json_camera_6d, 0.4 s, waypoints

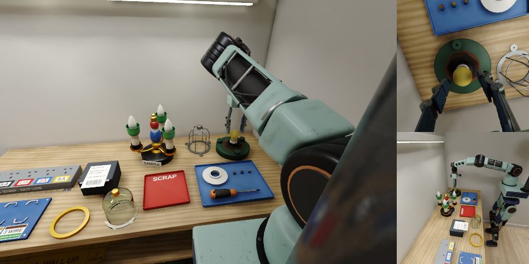R 182 -20 915, -2 86 51, -98 9 -19, 62. Base. Camera 580, 2 -86 -51
{"arm": {"position": [0.182, -0.020, 0.915], "rotation": [0.207, 0.504, -0.839, -0.978, 0.088, -0.189], "gripper": 0.062}, "base": [0.000, 0.000, 0.000]}

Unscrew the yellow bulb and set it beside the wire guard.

{"arm": {"position": [0.181, 0.006, 0.930], "rotation": [0.209, 0.503, -0.839, -0.978, 0.090, -0.190], "gripper": 0.062}, "base": [0.000, 0.000, 0.000]}
